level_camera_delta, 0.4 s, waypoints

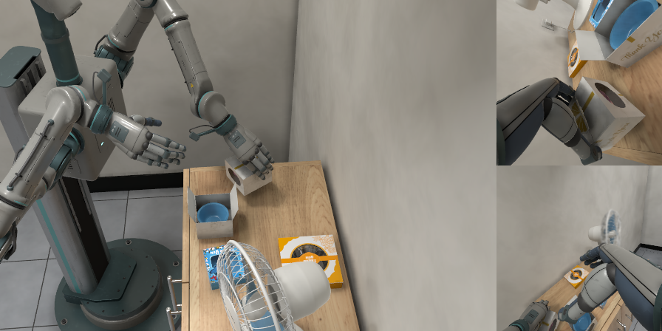R -184 830 889, 68 58 45, 57 -2 -82, 93, tips 15 -10 122, 21 103 119, 4 105 123, -13 105 119, -28 101 98. L 10 1105 1068, 43 87 25, -50 -1 87, 93, tips 16 15 119, 21 -97 121, 4 -89 123, -13 -91 120, -28 -88 105. Camera 1198, -1 72 69, 100 1 0

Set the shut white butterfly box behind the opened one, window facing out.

R500500500 L557501444500527500485t498493501i500505501m500510499l500499500
